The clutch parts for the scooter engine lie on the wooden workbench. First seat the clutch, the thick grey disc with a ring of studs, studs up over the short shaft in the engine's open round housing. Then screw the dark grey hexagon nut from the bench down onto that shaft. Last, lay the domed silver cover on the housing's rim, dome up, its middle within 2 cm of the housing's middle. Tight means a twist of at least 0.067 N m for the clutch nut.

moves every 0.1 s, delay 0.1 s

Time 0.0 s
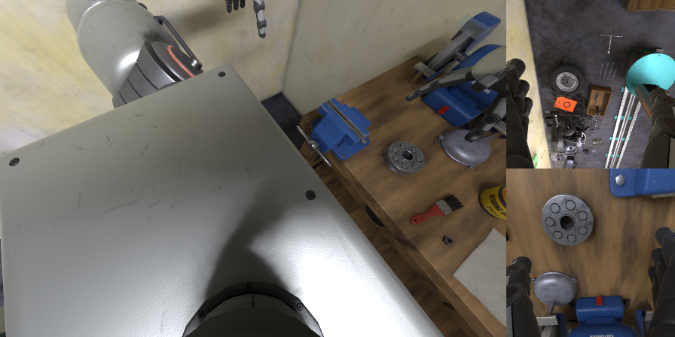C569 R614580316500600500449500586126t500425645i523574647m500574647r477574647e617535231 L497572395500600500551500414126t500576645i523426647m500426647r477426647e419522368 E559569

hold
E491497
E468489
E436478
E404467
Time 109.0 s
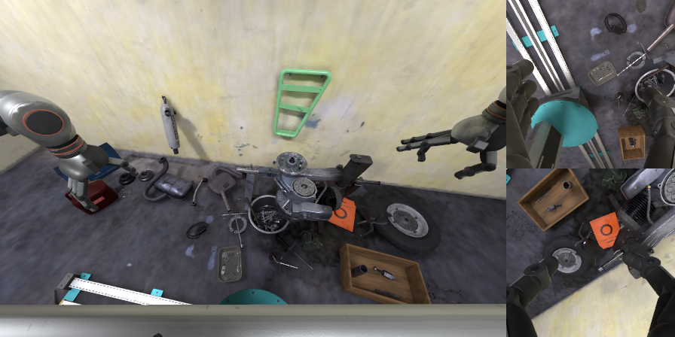C548 R632586328499600500430500571069t500456643i523602629m500542644r477603629e658548249 L395603322500600500554500584116t500567645i523434646m500434647r477434647e344547257 E500549

R500488500e500485500 L500488500e500487500
R500484500e500482500 L500485500e500483500
R500481500e500481500 L500481500e500481500
R500478500e500478501 L500477500e500478500
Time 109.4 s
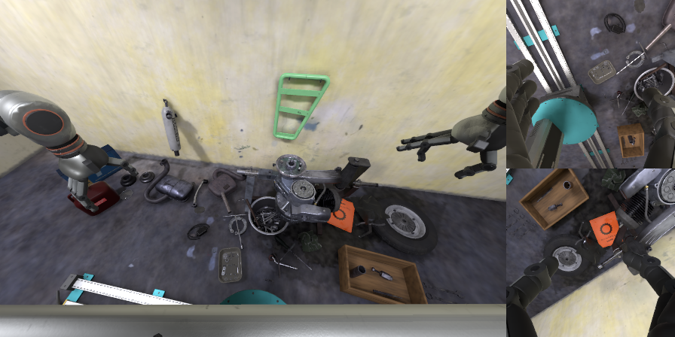C548 R632586328499600500430500571069t500456643i523602629m500542644r477603629e658549249 L395603322500600500554500584116t500567645i523434646m500434647r477434647e344548257 E500549

R500475500e500476501 L500474500e500476500
R500473500e500476501 L500473500e500476500
R500474500e500477501 L500475500e500477500
R500476500e500477501 L500477500e500478500
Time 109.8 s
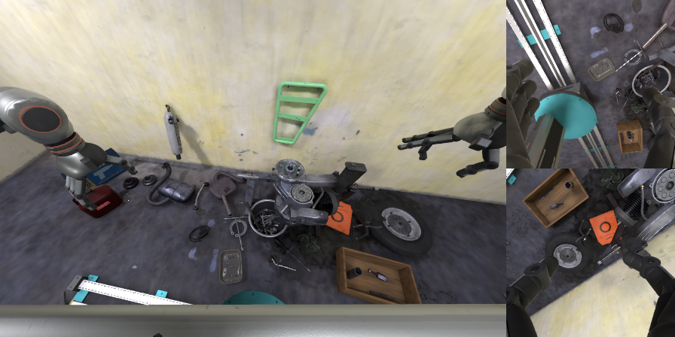C548 R631585328499600500430500571069t500456643i523602629m500542644r477603629e658549249 L395601322500600500554500584116t500567645i523434646m500434647r477434647e344548257 E500549

R500478500e500477500 L500478500e500478500
R500477500e500478500 L500477500e500477500
R500479500e500479500 L500479500e500478500
R500480500e500479500 L500480500e500479500
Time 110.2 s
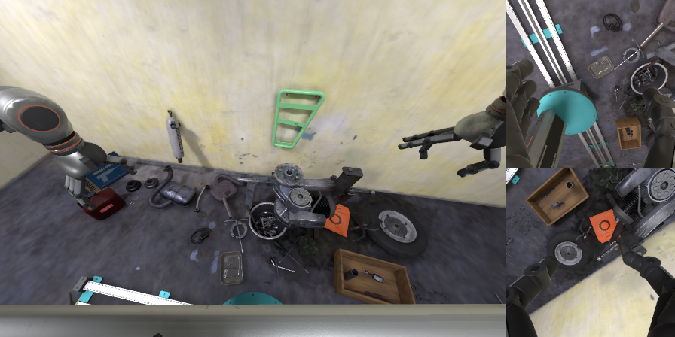C548 R631584328499600500430500571069t500456643i523602629m500542644r477603629e658548249 L395601322500600500554500584116t500567645i523434646m500434647r477434647e344548257 E500549

R500479500e500478500 L500479500e500479500
R500477500e500478500 L500478500e500478500
R500479500e500478500 L500479500e500478500
R500479500e500478500 L500479500e500478500
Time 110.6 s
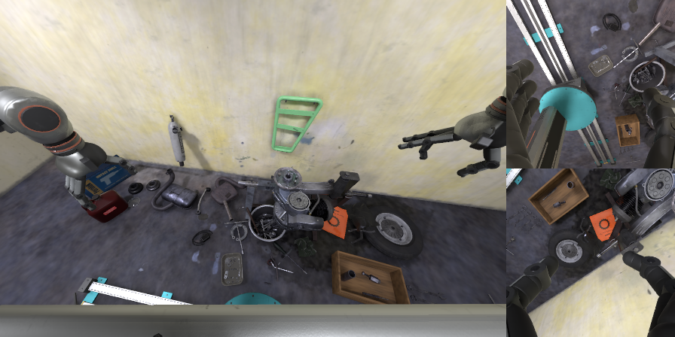C548 R631584328499600500430500571069t500456643i523602629m500542644r477603629e658548249 L395601322500600500554500584116t500567645i523434646m500434647r477434647e344548257 E500549

R500478500e500478500 L500478500e500478500
R500478500e500478500 L500478500e500478500
R500479500e500478500 L500478500e500478500
R500479500e500478500 L500479500e500478500
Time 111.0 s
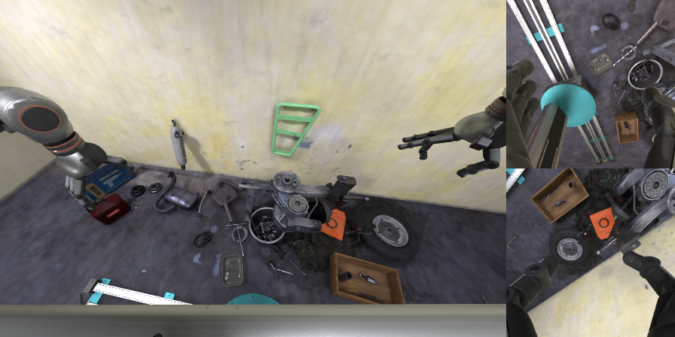C548 R631585328499600500430500571069t500456643i523602629m500542644r477603629e658548249 L395601322500600500554500584116t500567645i523434646m500434647r477434647e344548257 E500549

R500478500e500478500 L500478500e500478500
R500478500e500478500 L500478500e500478500
R500478500e500478500 L500479500e500478500
R500478500e500478500 L500478500e500478500
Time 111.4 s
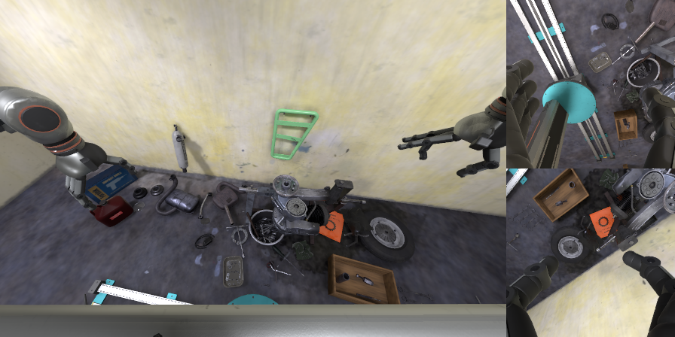C548 R631585328499600500430500571069t500456643i523602629m500542644r477603629e658547249 L395601322500600500554500584116t500567645i523434646m500434647r477434647e344547257 E500549

R500478500e500478500 L500477500e500478500
R500479500e500478500 L500479500e500478500
R500479500e500478500 L500479500e500478500
R500480500e500479500 L500480500e500478500
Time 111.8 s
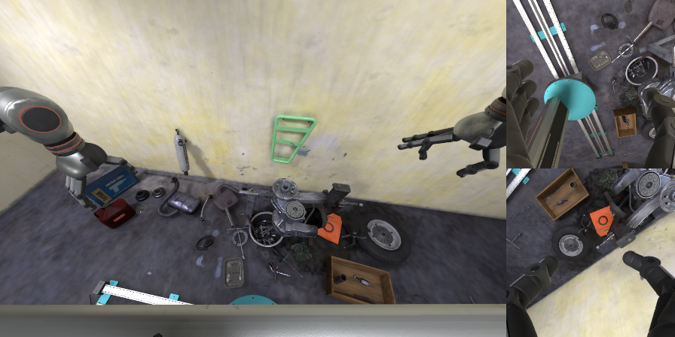C548 R631585328499600500430500571069t500456643i523602629m500542644r477603629e658547249 L395601322500600500554500584116t500567645i523434646m500434647r477434647e344547257 E500549

R500483500e500480499 L500483500e500479500
R500487500e500483499 L500487500e500483500
R500491500e500489500 L500491500e500489500
R500495500e500495500 L500495500
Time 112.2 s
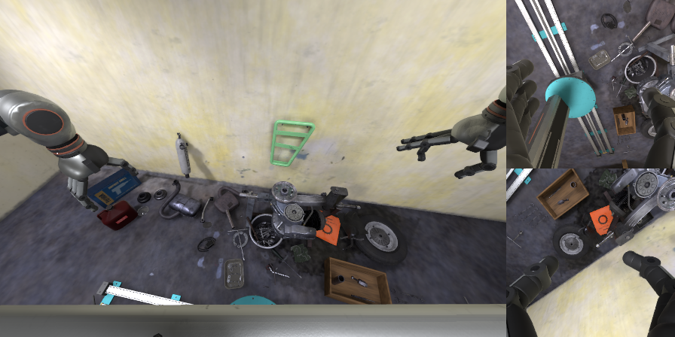C548 R631586328499600500430500571069t500456643i523602629m500542644r477603629e658548249 L395603322500600500554500584116t500567645i523434646m500434647r477434647e344547257 E500549

hold
hold
hold
B499499500
B499496498
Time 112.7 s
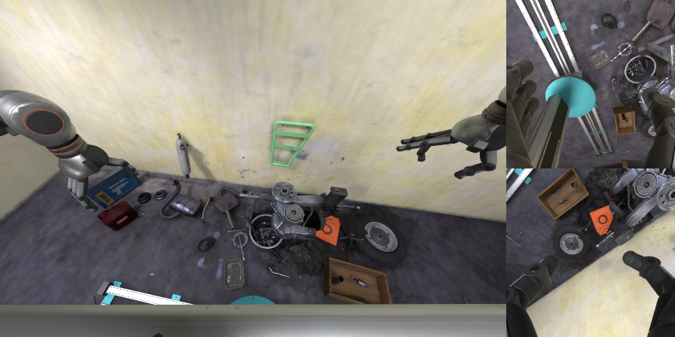C548 R631586328499600500430500571069t500456643i523602629m500542644r477603629e658548249 L395603322500600500554500584116t500567645i523434646m500434647r477434647e344547257 E500549

B499492497
B498488495
B497484493
B496480491
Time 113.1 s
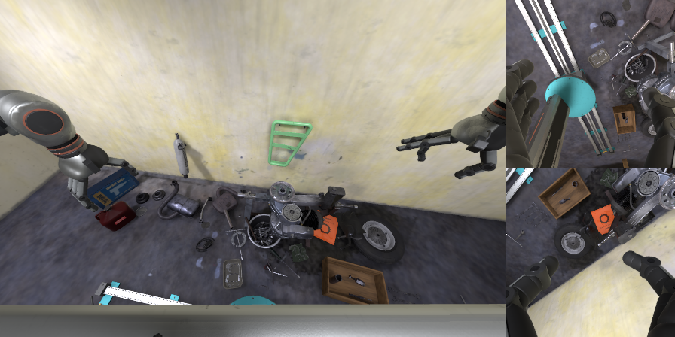C548 R632586328500600500430500571069t500456643i523602629m500542644r477603629e659548248 L396603322500600500554500584116t500567645i523434646m500434647r477434647e346547257 E500549

B496475490
B496471489
B496468487
B495464485
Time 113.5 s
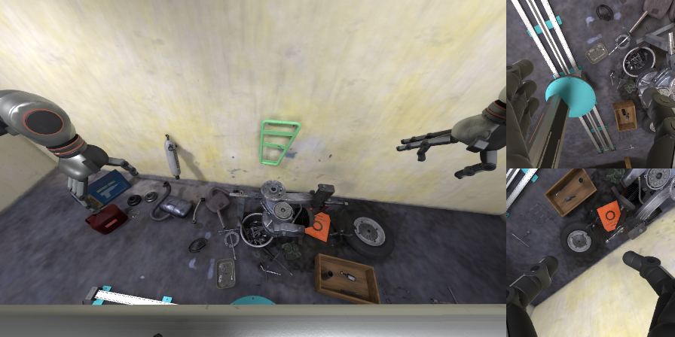C548 R632586328500600500430500571069t500456643i523602629m500542644r477603629e658548249 L396603322500600500554500584116t500567645i523434646m500434647r477434647e345547257 E500549

B495460484
B496457483
B495453481
B495449480
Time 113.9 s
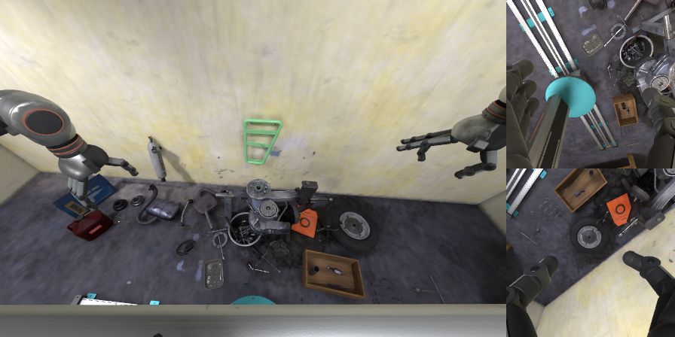C548 R632586328499600500430500571069t500456643i523602629m500542644r477603629e658548249 L396603322500600500554500584116t500567645i523434646m500434647r477434647e345547257 E500549

B497446479
B497443478
B497441476
B499438476
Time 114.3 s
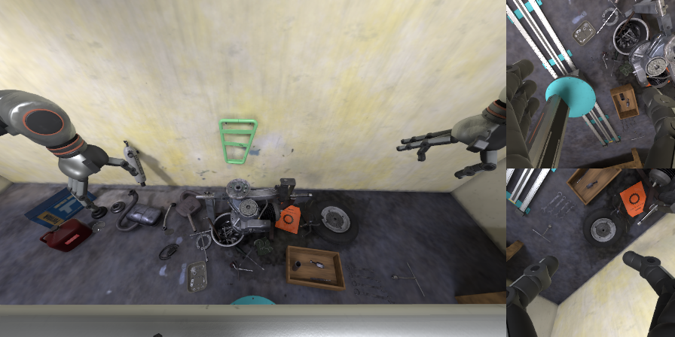C548 R632586328499600500430500571069t500456643i523602629m500542644r477603629e658548248 L395603322500600500554500584116t500567645i523434646m500434647r477434647e344547257 E500549

B501435475
B501433474
B502431473
B505430473
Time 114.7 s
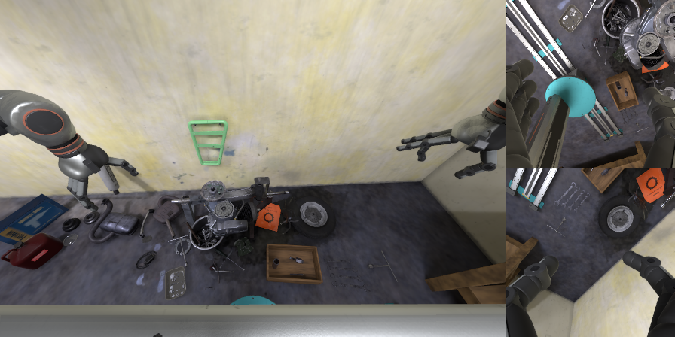C548 R632586328499600500430500571069t500456643i523602629m500542644r477603629e662548247 L396603322500600500554500584116t500567645i523434646m500434647r477434647e349547259 E500549

B506428473
B507427472
B509427472
B511427472
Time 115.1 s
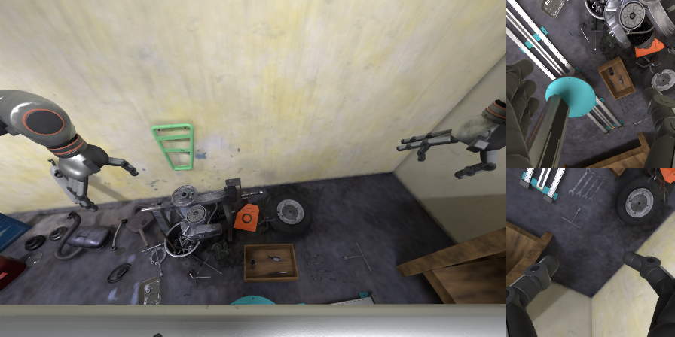C548 R632586328499600500430500571069t500456643i523602629m500542644r477603629e662548247 L395603322500600500554500584116t500567645i523434646m500434647r477434647e349547259 E500549

B512427472
B513427471
B515428471
B517429472
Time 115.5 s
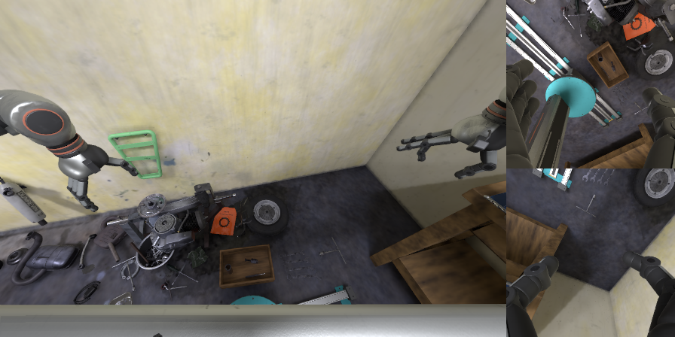C548 R631586328499600500430500571069t500456643i523602629m500542644r477603629e658548249 L395603322500600500554500584116t500567645i523434646m500434647r477434647e344547257 E500549

B519430473
B519432473
B519434473
B521437474
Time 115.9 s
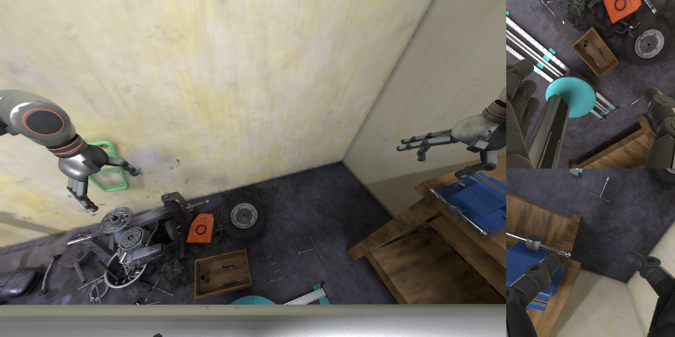C548 R631586328499600500430500571069t500456643i523602629m500542644r477603629e662548248 L395603322500600500554500584116t500567645i523434646m500434647r477434647e348547260 E500549

B522439475
B522441476
B522444477
B522447478
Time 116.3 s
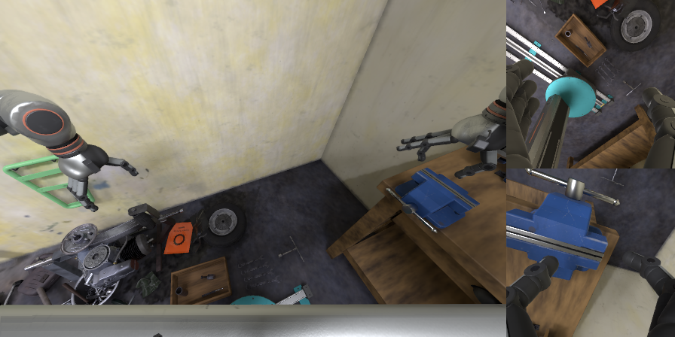C548 R631586328499600500430500571069t500456643i523602629m500542644r477603629e658548248 L395603322500600500554500584116t500567645i523434646m500434647r477434647e344547257 E500549

B522451479
B521454480
B520457481
B520461482
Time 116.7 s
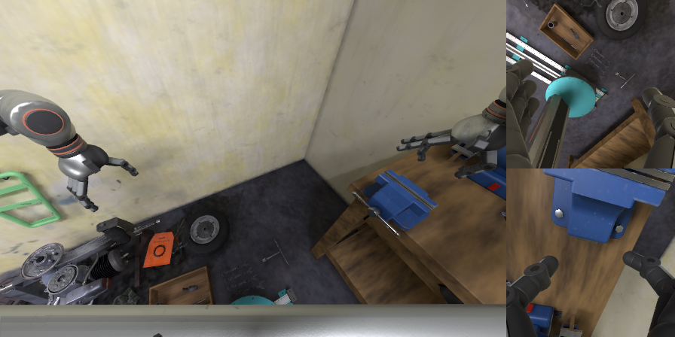C548 R631586328499600500430499571069t500456643i523602629m500542644r477603629e660548249 L395603322500600500554500584116t500567645i523434646m500434647r477434647e347547259 E500549

B518465484
B517468486
B516471487
B514475488
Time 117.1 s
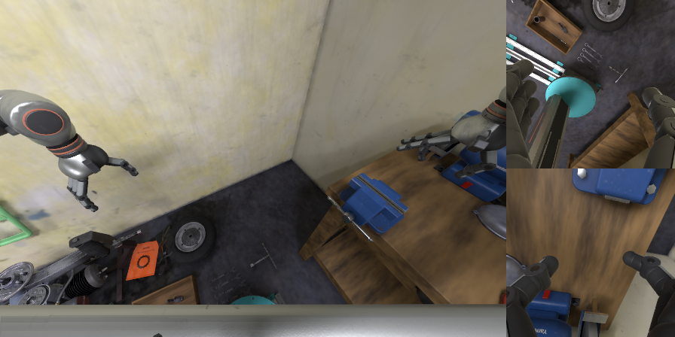C548 R631587328499600500430499571069t500456643i523602629m500542644r477603629e657548249 L395603322500600500554500584116t500567645i523434646m500434647r477434647e344547257 E500549

B512479490
B510482492
B507489494
B502496495
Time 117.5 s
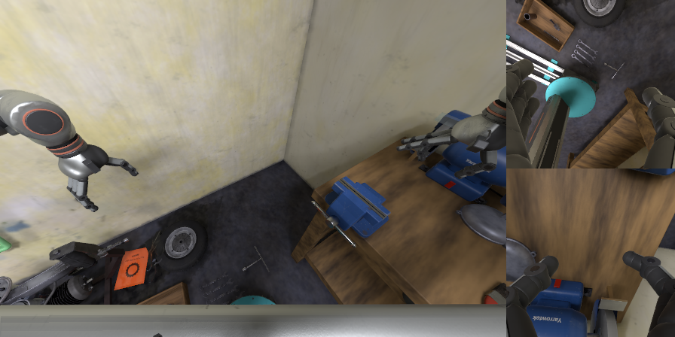C548 R631587328499600500430500571069t500456643i523602629m500542644r477603629e658547248 L395603322500600500554500584116t500567645i523434646m500434647r477434647e345547258 E500549

B499500497
hold
hold
hold
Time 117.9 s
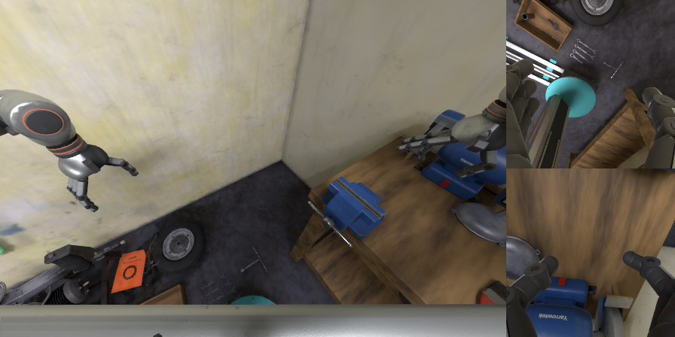C548 R631586328499600500430500571069t500456643i523602629m500542644r477603629e658548249 L395603322500600500554500584116t500567645i523434646m500434647r477434647e344547257 E500549

hold
hold
hold
hold
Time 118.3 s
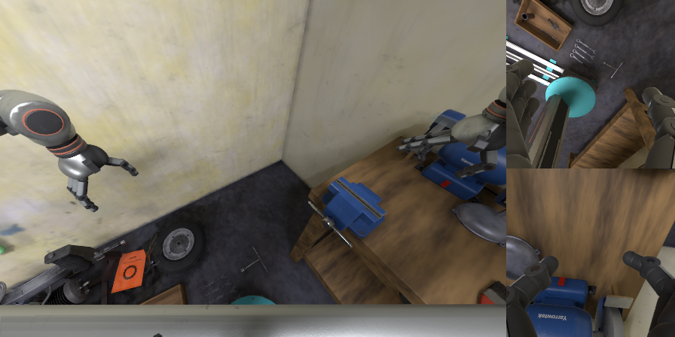C548 R631586328499600500430500571069t500456643i523602629m500542644r477603629e657548249 L395603322500600500554500584116t500567645i523434646m500434647r477434647e344547257 E500549

hold
hold
hold
hold
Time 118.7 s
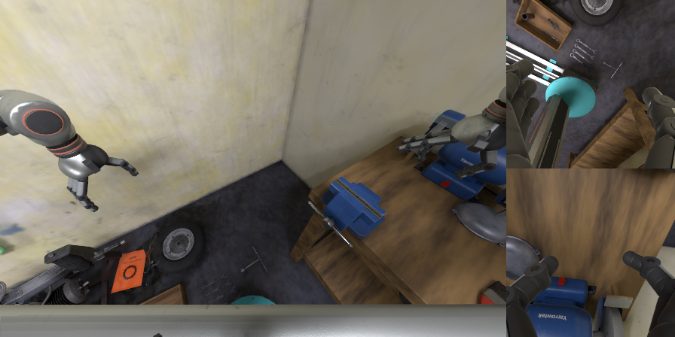C548 R631586328499600500430500571069t500456643i523602629m500542644r477603629e658547249 L395603322500600500554500584116t500567645i523434646m500434647r477434647e344547257 E500549

Rt500495501m500505501
Rt500477501m500523501
Rt500457493m500541495
Rt500449484m500550486r500501499
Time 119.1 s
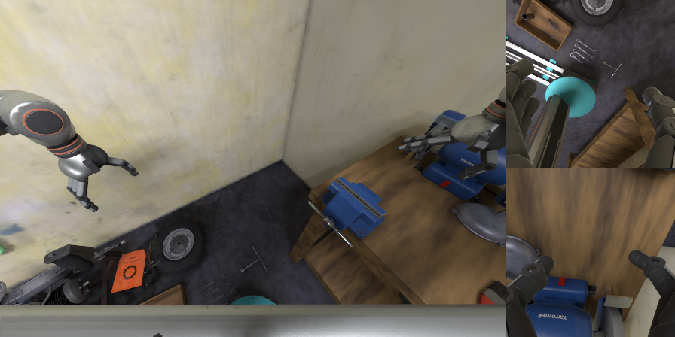C548 R631586328499600500430500571092t500445644i523602629m500555646r477603629e658548249 L395603322500600500554500584116t500567645i523434646m500434647r477434647e344547257 E500549

Rt500461482
Rt500477486m500521488r500501499
Rt500489491m500510492r500500499
Rt500495495r500500499
